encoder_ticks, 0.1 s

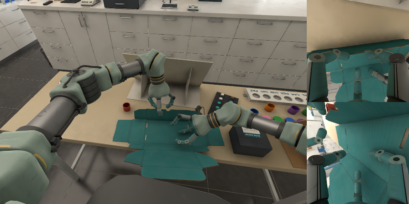R joints 69 32 -97 83 -62 50 -62, 486 3 41, -14 80 -59, -41 -58 -70, 65, tips 0 -41 144, 34 20 144, -36 21 144. L joints 77 19 -82 64 -121 105 -43, 569 89 78, -16 -19 -97, 61 -79 6, 44, tips 0 30 133, 26 -15 133, -26 -15 132. Torso joints 424. Base. Camera 100 19 611, 68 16 -71, 23 -97 0
2836,2406,949,2990,1343,2612,1347,65,0,-41,144,34,20,144,-36,21,144,2925,2264,1118,2776,667,3246,1564,44,0,30,133,26,-15,133,-26,-15,132,424,0,0,2048

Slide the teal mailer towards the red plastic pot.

2810,2398,959,2953,1358,2639,1305,95,0,-41,144,68,51,139,-36,21,144,2920,2250,1130,2752,657,3256,1672,44,0,31,133,26,-15,132,-26,-15,132,423,0,0,2048
